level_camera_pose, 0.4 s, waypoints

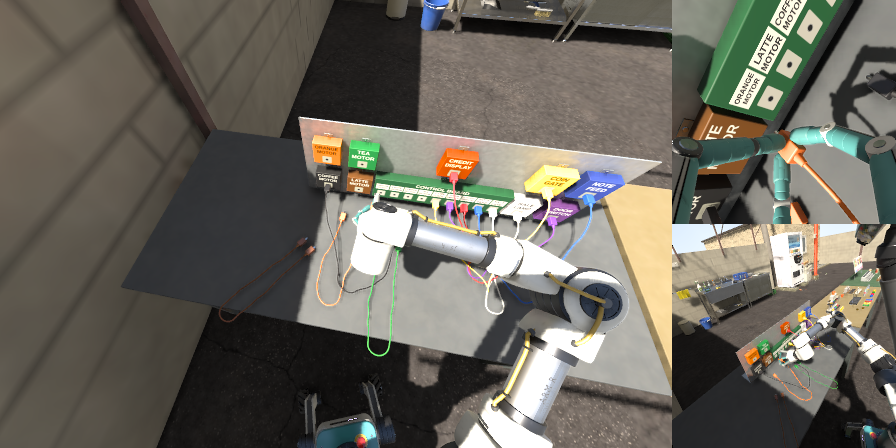R 118 657 403, 15 63 76, -12 78 -62, 9, tips 0 -5 197, 12 6 199, -13 5 199. Base. Camera 753, 0 89 46, 100 0 0
R529664351515563576488578438009t500500500i500500500m500500500 B500500500

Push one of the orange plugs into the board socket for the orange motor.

R536666358515562577489579439007t500510496i475492490m525493490
